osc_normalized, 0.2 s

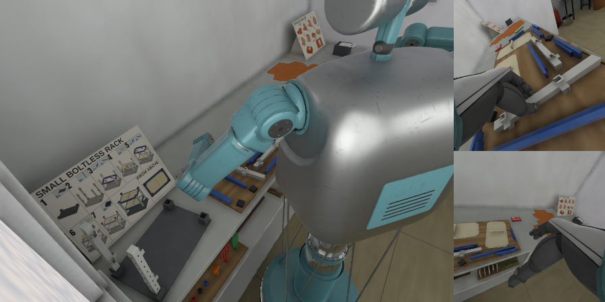R 411 -301 354, 8 39 -92, 99 -15 2, 96, tips 15 -12 123, 21 106 124, 4 106 125. L 415 247 28, -12 -12 -99, -71 71 0, 17, tips 15 -31 125, 21 -63 126, 4 -63 126. Base. Camera -396 449 835, 74 -17 -65, -28 -96 -6

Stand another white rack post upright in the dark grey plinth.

[0.000, 0.000, 0.000, 0.000, 0.000, 0.000, -1.00, 0.000, 0.000, 0.000, 0.000, 0.000, 0.000, 0.000, 0.000, 0.000, 0.000, 0.000, 0.000, 0.000, 0.000, 0.000, 0.98, 0.007, -0.044, -0.017, 0.001, 0.021, -0.009, 0.006, 0.026, -0.007, 0.000, 0.000, 0.000]
